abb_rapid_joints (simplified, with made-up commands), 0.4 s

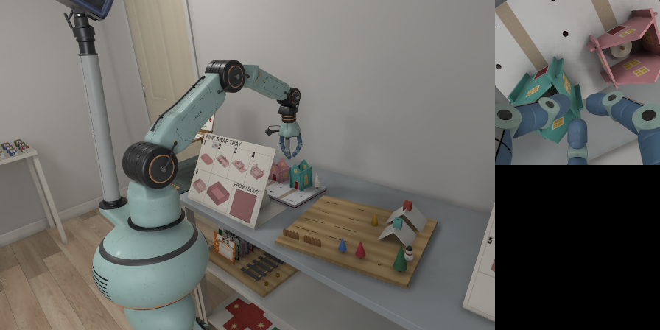R joints -5 48 65 4 59 -27, 634 66 158, 2 6 -100, 87 50 5, 16, tips 0 -16 147, 15 9 147, -13 8 146. Torso joints 306. Base. Camera -400 -899 701, 59 72 -38, 74 -66 -10
MoveAbsJ [-4.6,48.3,65.3,3.5,59.3,-27.2], v10, fine, tool0;
g_MoveTo 16.4;
Set_thumb [0.0,-16.2,146.9];
Set_index [14.6,8.6,146.7];
Set_middle [-13.4,7.7,146.1];
Set_torso [305.8];
Set_base [0.0,0.0,0.0];

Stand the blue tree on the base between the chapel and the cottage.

MoveAbsJ [4.1,44.5,71.9,3.7,57.4,-38.7], v300, fine, tool0;
g_MoveTo 17.0;
Set_index [15.3,9.3,146.2];
Set_middle [-14.1,7.6,146.0];
Set_base [0.0,0.1,0.0];
